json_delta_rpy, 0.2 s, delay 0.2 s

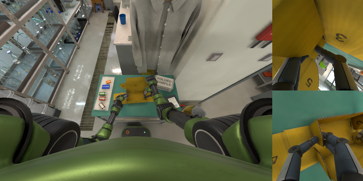R 481 -107 48, -33 40 -86, 6 91 40, 0, tips 0 -5 142, 12 11 146, -12 12 148. L 516 112 42, 72 -51 -48, 27 83 -49, 0, tips 0 2 140, 12 -10 148, -12 -14 148. Base. Head 0 63. Camera 93 2 967, 45 0 -89, 0 -100 0

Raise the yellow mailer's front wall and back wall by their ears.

{"right": {"position": {"x": 2.9, "y": -4.1, "z": 24.5}, "rotation": {"roll": 0.0, "pitch": -0.2, "yaw": 0.0}, "grip": 0.24, "thumb": {"thumb_x": 0.0, "thumb_y": -16.5, "thumb_z": 2.2}, "index": {"index_x": 0.0, "index_y": 14.1, "index_z": 0.1}, "middle": {"middle_x": 0.0, "middle_y": 13.0, "middle_z": -0.5}}, "left": {"rotation": {"roll": 1.5, "pitch": 0.2, "yaw": 0.4}}}
